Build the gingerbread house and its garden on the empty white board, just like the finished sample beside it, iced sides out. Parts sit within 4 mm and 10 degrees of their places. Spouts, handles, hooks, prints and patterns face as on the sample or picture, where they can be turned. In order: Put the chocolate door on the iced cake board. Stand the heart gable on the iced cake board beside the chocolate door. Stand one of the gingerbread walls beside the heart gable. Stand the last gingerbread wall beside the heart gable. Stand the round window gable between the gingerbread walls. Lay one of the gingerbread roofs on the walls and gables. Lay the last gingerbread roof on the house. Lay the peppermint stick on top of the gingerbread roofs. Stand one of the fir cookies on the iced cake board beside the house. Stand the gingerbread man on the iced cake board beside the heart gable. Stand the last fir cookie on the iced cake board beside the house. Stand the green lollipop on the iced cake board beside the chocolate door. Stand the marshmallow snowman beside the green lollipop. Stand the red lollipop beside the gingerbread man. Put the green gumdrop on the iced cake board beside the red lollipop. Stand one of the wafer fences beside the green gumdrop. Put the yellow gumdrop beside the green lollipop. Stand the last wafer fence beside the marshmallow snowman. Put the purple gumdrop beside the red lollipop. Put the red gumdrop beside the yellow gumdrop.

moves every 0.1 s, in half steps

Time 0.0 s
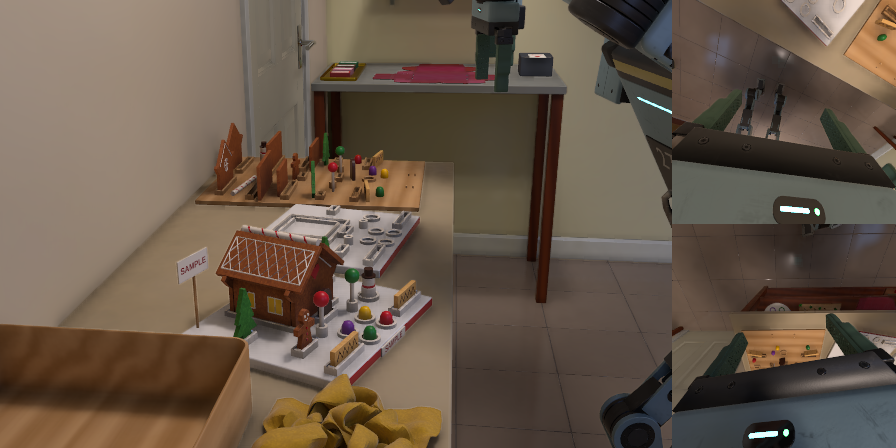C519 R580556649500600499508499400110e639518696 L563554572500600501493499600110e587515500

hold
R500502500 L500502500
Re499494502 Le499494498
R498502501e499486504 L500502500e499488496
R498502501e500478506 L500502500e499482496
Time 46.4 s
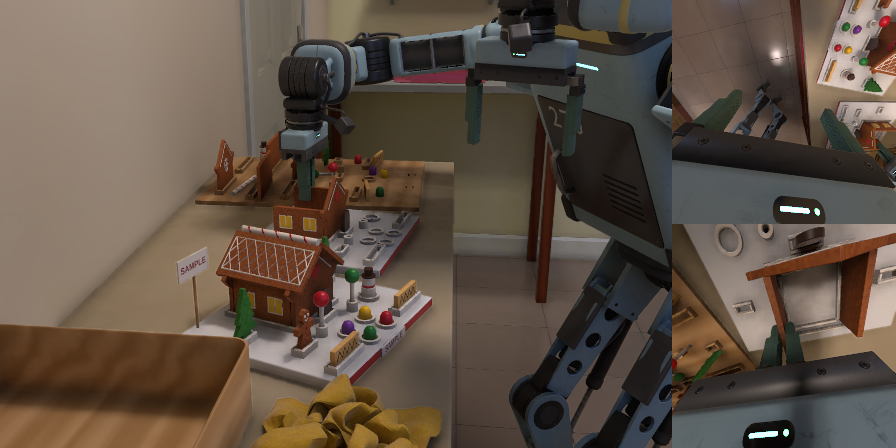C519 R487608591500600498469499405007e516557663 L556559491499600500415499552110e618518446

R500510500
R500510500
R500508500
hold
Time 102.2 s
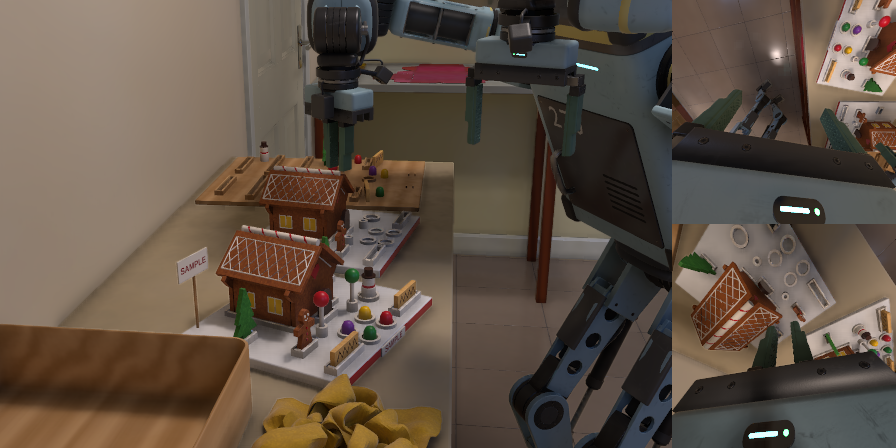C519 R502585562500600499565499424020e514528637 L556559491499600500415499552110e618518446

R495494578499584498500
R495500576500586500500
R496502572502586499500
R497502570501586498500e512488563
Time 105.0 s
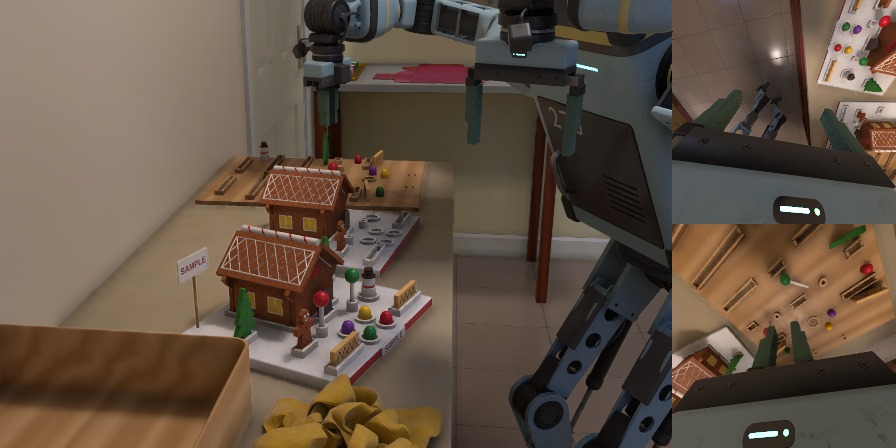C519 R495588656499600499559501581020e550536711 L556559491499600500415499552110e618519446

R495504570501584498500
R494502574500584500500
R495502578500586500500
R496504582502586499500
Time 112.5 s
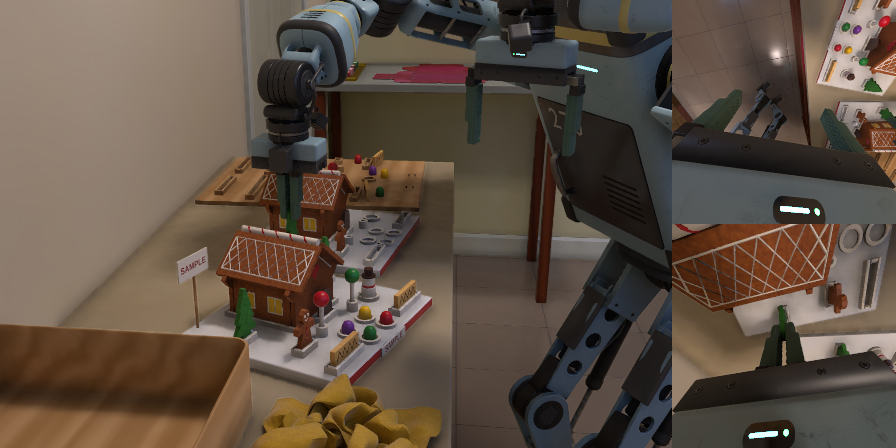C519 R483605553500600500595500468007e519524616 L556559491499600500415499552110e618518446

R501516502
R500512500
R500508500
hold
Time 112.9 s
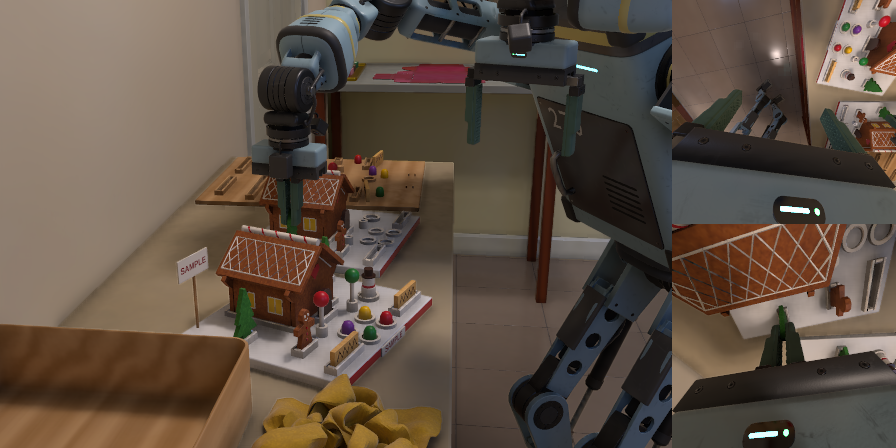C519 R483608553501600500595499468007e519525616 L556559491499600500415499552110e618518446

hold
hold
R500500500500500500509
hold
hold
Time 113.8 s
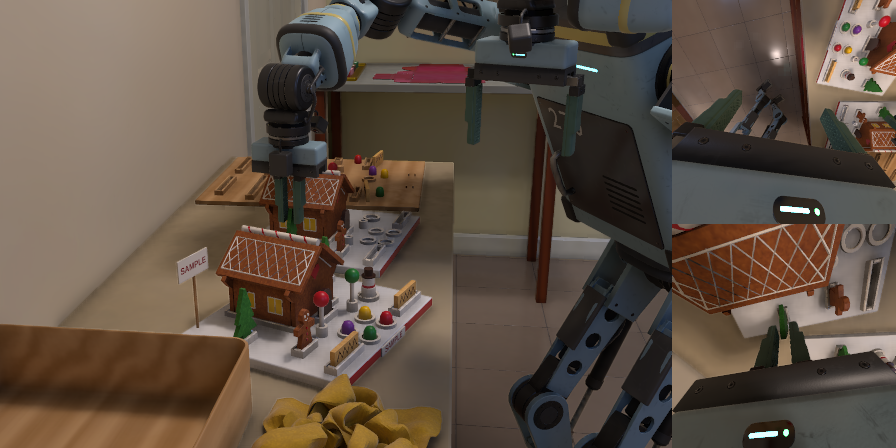C519 R483606553501600500595499468016e519524616 L556559491499600500415499552110e618518446

R500424500
R499412504498494501500
R499416511496486501500
R502438535492476502514
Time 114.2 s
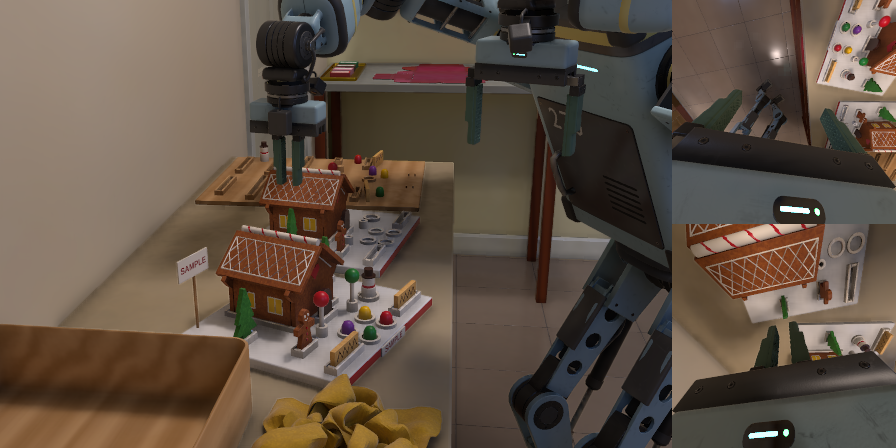C519 R482589554500600498596500473016e521515620 L556559491499600500415499552110e618518446

R502464566488466501500
R502490595485456500500
R502508608483448499500
R505520611480440497500
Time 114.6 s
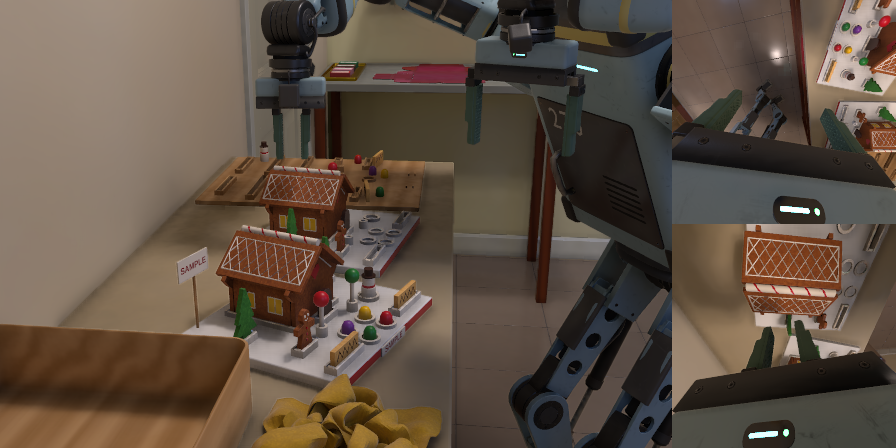C519 R482584572501599488600499504030e519512645 L556559491499600500415499552110e618518446

R506526610478436496500e503540634
R509528612477432492500e510550622
R511528611478430490500e516554606
R512530615479428485500e516558585
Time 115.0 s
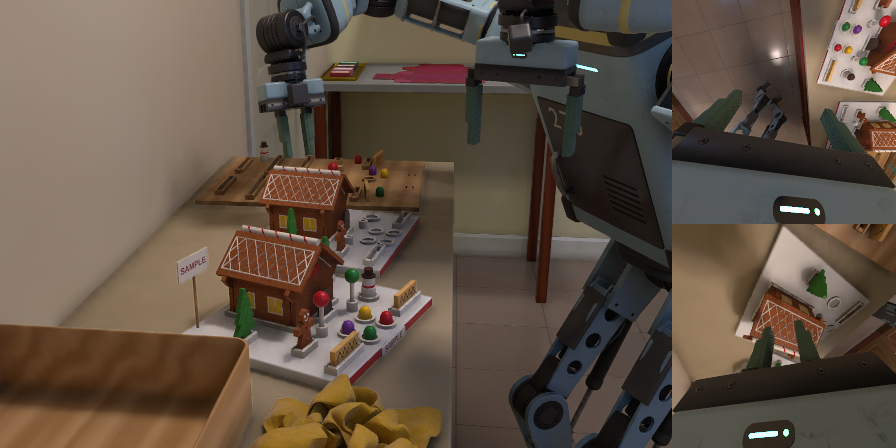C519 R484590596515596475586499550030e521522671 L556559491499600500415499552110e618518446

R510524616481428483500e514548563
R513530617484428482500
R511522618486428481500
R511526620490430478500
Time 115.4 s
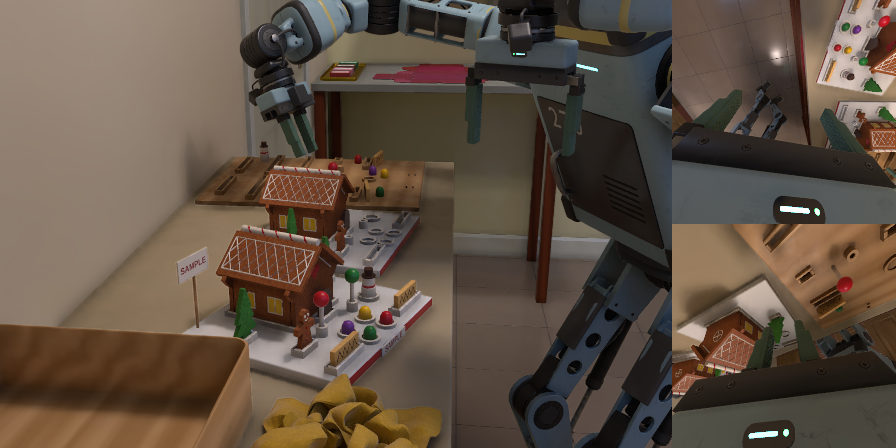C519 R486595621540589478549500587030e524532681 L556559491499600500415499552110e618518446

R510526622492434479500
R508526623495440481500
R508526623497446482500
R506526610500454485500
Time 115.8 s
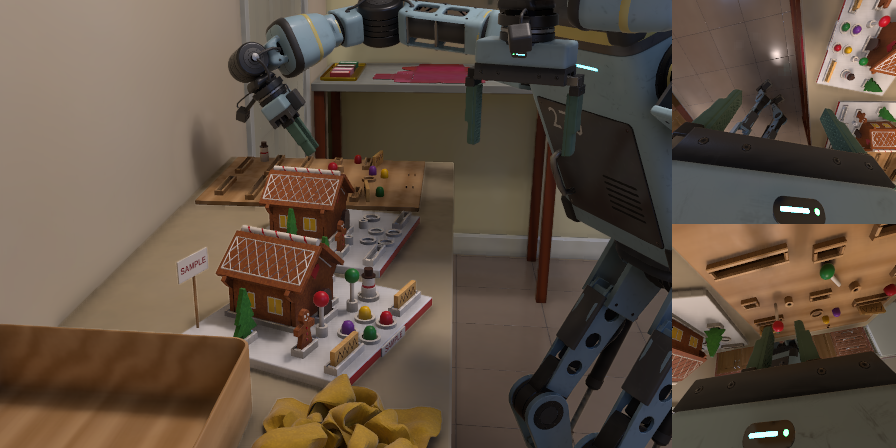C519 R488601647559581495507501600030e523538683 L556559491499600500415499552110e618518446

R504528595503464489500e497508497
R500526566502476493500e495510495
R500524537501486496500e497512497
R501520516
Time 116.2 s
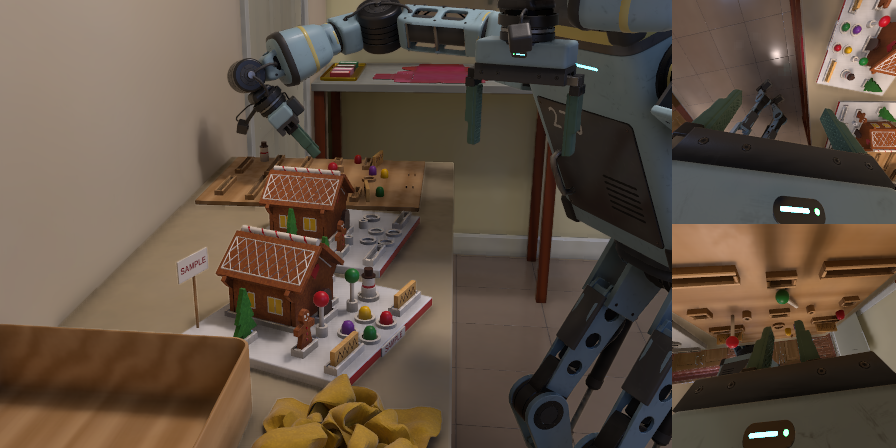C519 R488607662564577507488501599030e523541683 L556559491499600500415499552110e618518446

hold
hold
hold
hold
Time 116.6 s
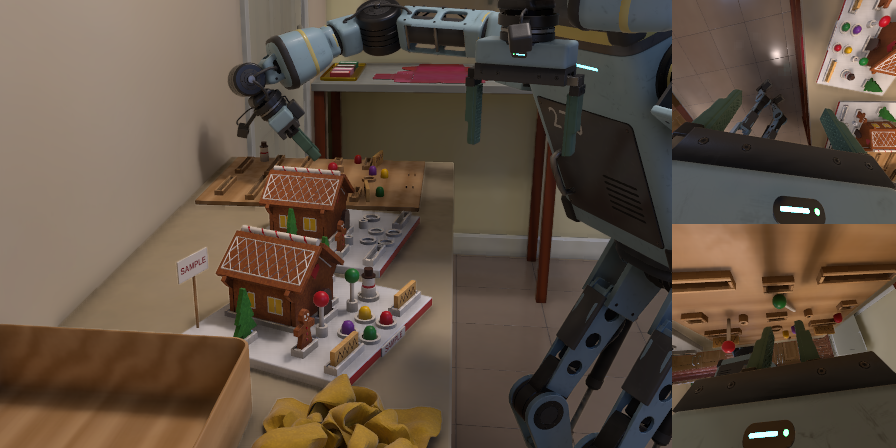C519 R488608663564576508487500599030e523541682 L556559491499600500415499552110e618518446

R498512501
R498524501
R498534501502498501500
R498538499
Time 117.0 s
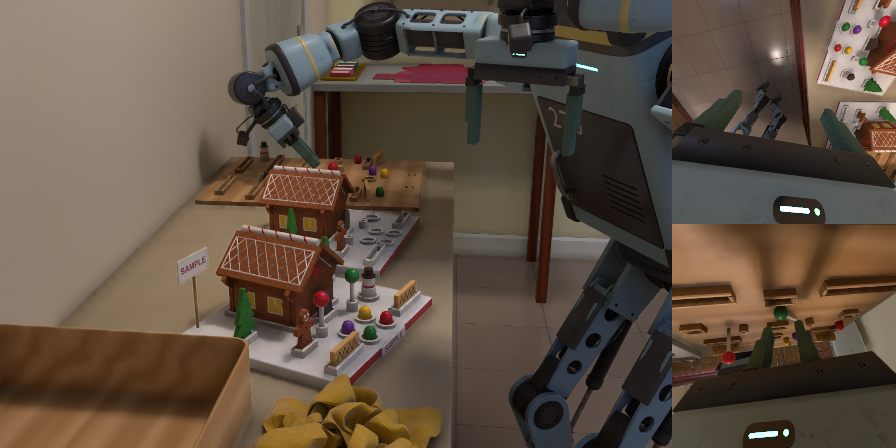C519 R488613663564577509486499599030e522543681 L556559491499600500415499552110e618518446

R500532500
R500524500
R500516500
R500512500
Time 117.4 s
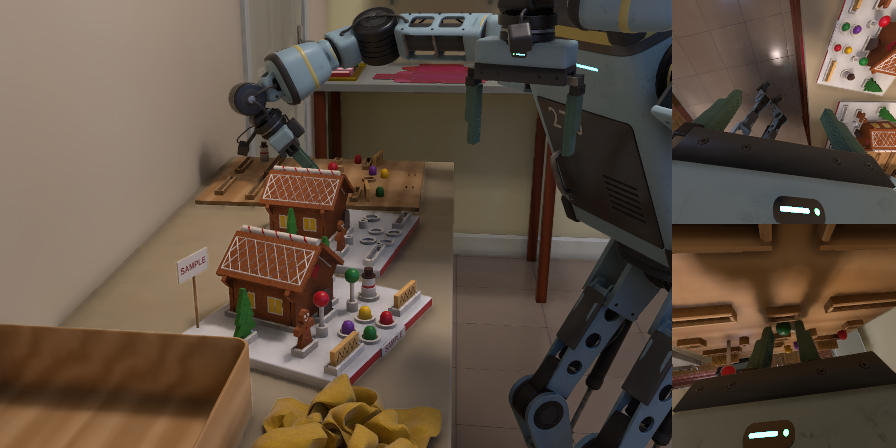C519 R488618663564577509486499599030e522546680 L556559491499600500415499552110e618518446

R500506500
hold
R500500500500500500488
hold
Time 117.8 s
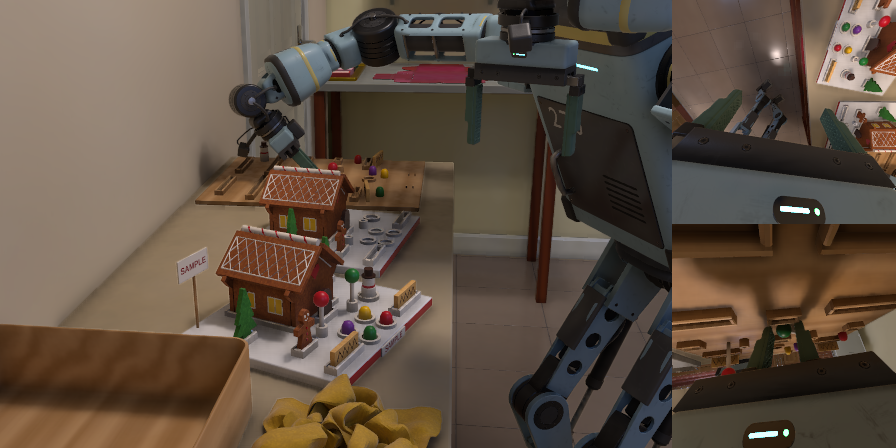C519 R488619663564577509486499599022e522547680 L556559491499600500415499552110e618518446

hold
hold
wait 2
R500482500
R500462500
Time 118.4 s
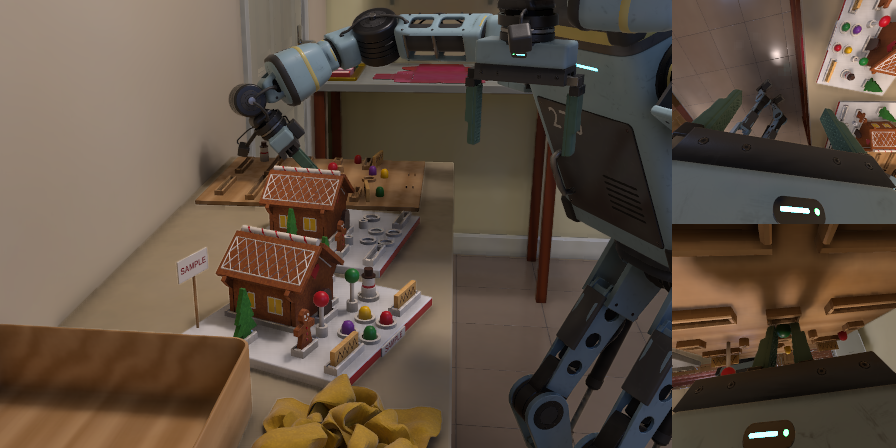C519 R488617663564577509486499599020e522546680 L556559491499600500415499552110e618518446

R501440496500502506500
R505432488501504512500
R513438459505508524500
R525454426507512533500e532454541
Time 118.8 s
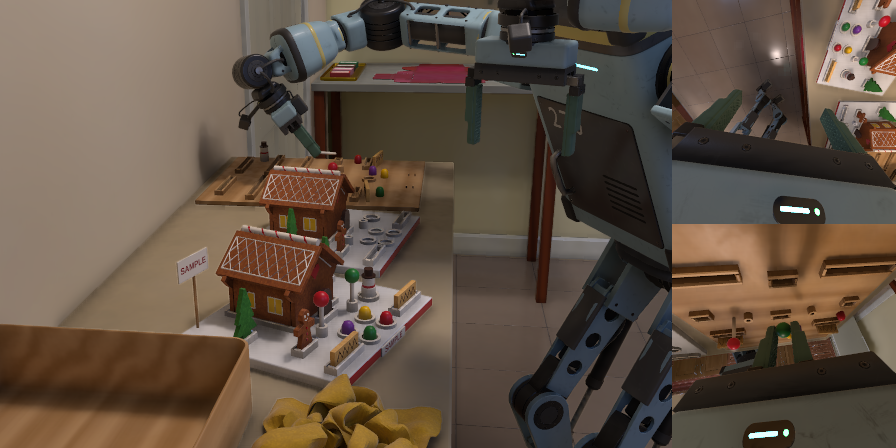C519 R489604659556583509490497599020e526538687 L556559491499600500415499552110e618518446

R531472404507516546500e532460539
R534484393505520553500e528470532
R535492388502524560500e520480519
R532488385500526565500e510476506
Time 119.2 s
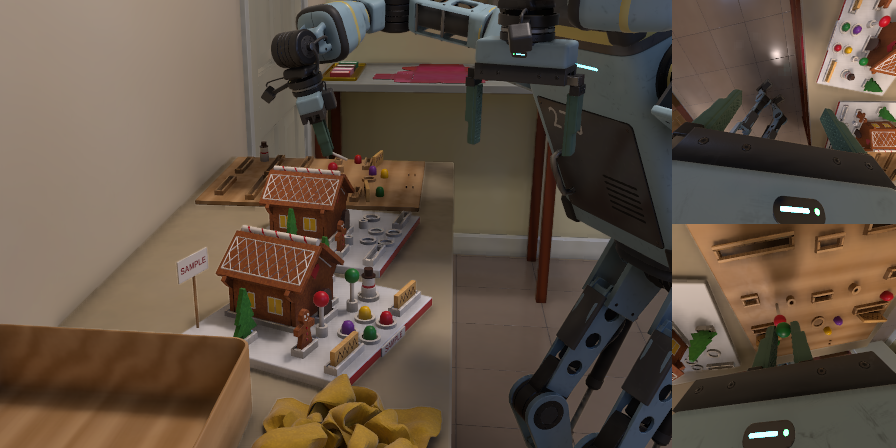C519 R496599637522597507506492599020e532531693 L556559491499600500415499552110e618518446

R532490387498528565500e497476488
R529486390493528564500e482474466
R531488391491526563500e466488447
R533484389487526564500e449508423
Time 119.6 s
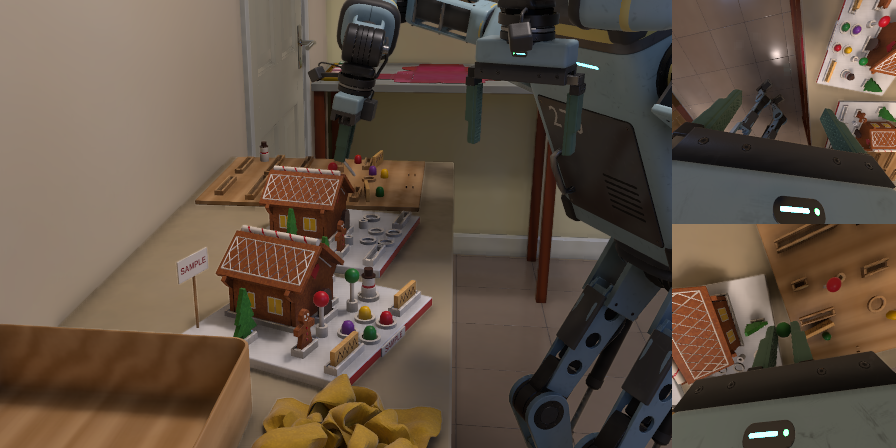C519 R503596614475597503527504596020e528526687 L556559491499600500415499552110e618518446

R536486386484524561500e438510391
R535478382481522557500e441496359 Le500500500
R534486393482518547500e453498349
R530496408486512537500e470504357
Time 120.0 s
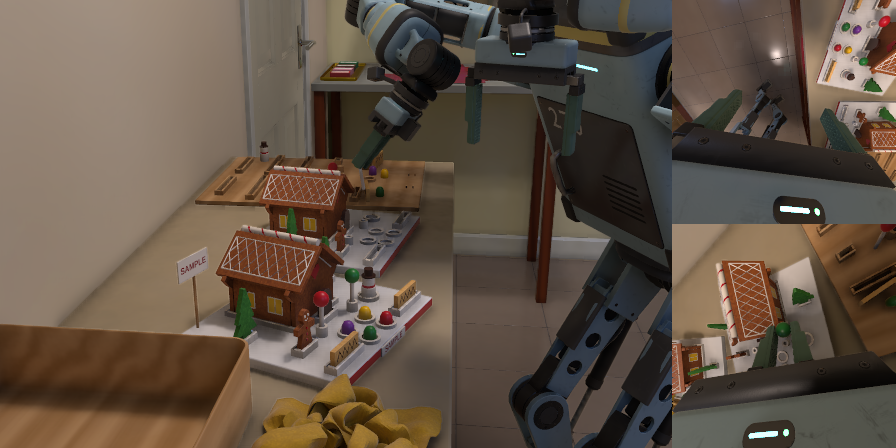C519 R512593590439579499535528589020e516527659 L556559491499600500415499552110e618518446

R518520441490508524500e483518397
R506540471494506514500e489534439
R493544491496502507500e493532477
R485536500e497522497
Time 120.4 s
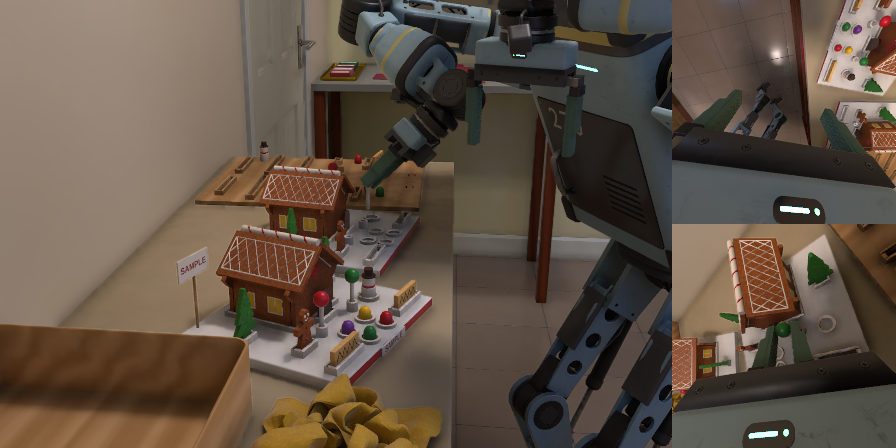C519 R514600581430571497535537586020e513533644 L556559491499600500415499552110e618518446

R487518499
hold
hold
R500500500
hold
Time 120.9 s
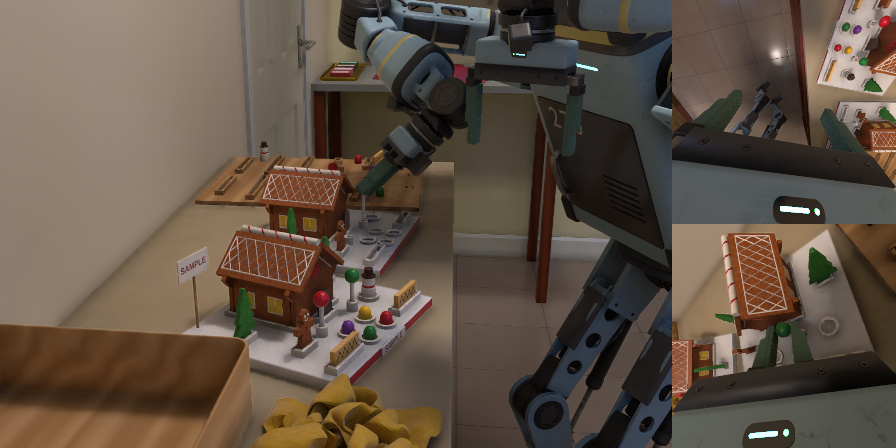C519 R512602581430571497534538586020e513534644 L556559491499600500415499552110e618518446

R499502502
R501506502498500501500
R501510502
R500512500
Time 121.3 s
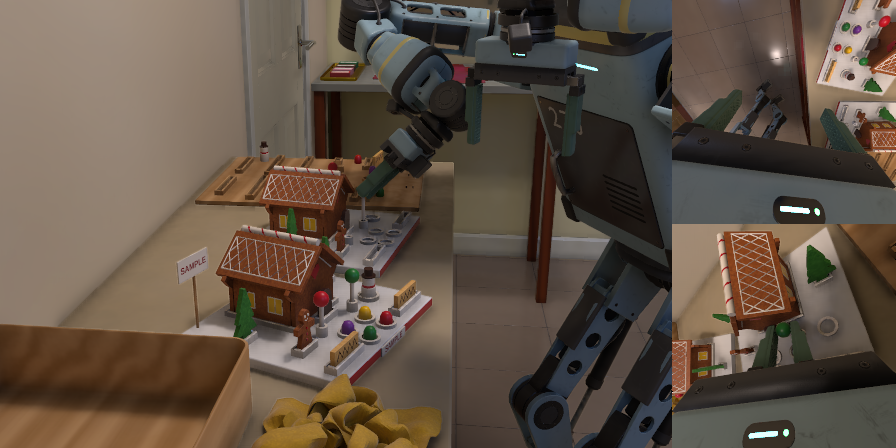C519 R512604581430571496534538586020e513535644 L556559491499600500415499552110e618518446

R500514500
R500520500
R500520500
R500516500
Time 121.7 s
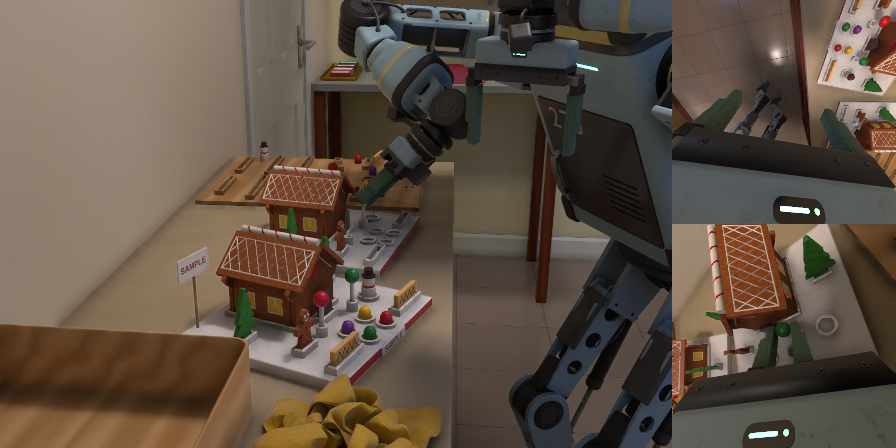C519 R512607581429571496534539586020e513537644 L556559491499600500415499552110e618518446

R500510500
hold
hold
R499504502500500500510
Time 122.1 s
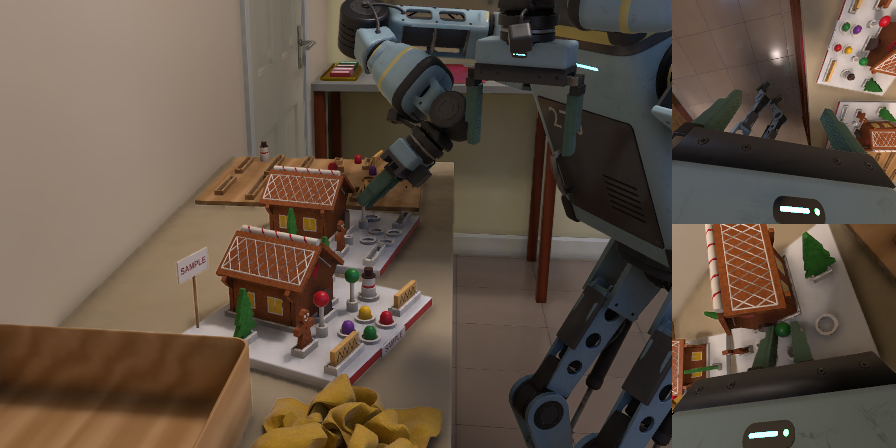C519 R512608581429570496534539586020e513538643 L556559491499600500415499552110e618518446

hold
hold
hold
R504494499
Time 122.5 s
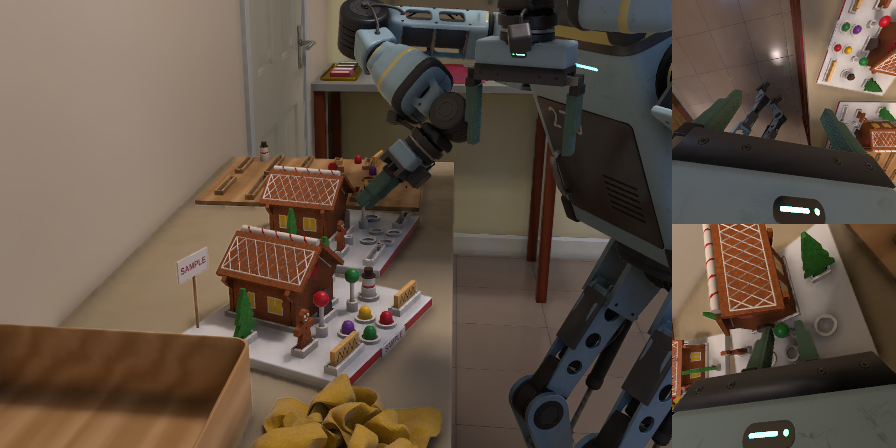C519 R512608581429571496534539586030e513538644 L556559491499600500415499552110e618518446

R515482500
R521468500e502478493
R516456504501502498500e504468501
R502450516501506498500e504466522
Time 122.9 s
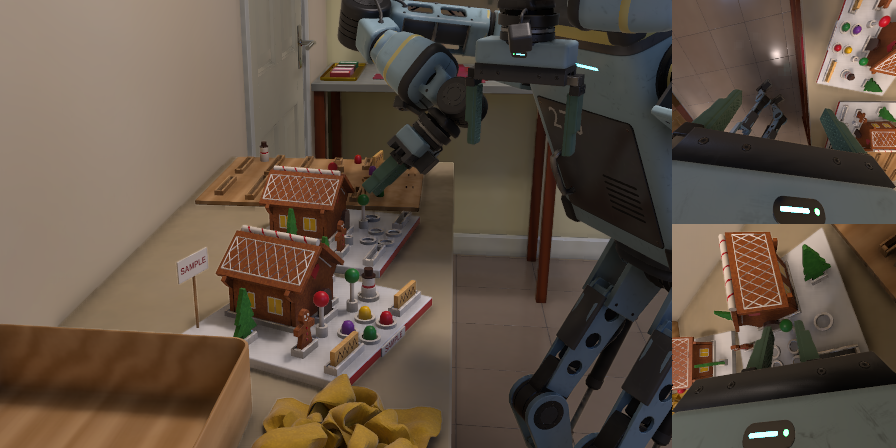C519 R515600582430571497535538586030e513534643 L556559491499600500415499552110e618518446

R484462546500514494500e507472554
R465482574499520490500e511484590
R455492596499528488500e519492609
R450498608498534484500e529500617
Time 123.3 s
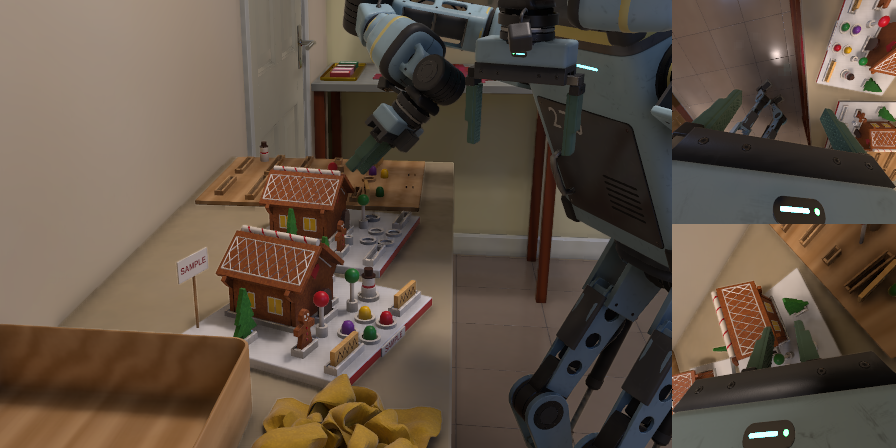C519 R508596599436576508552535578030e516530660 L556559491499600500415499552110e618518446

R451502612497538482500e536506619
R451502612495540481500e544508610
R453504611494544479500e546510595
R450500610490548480500
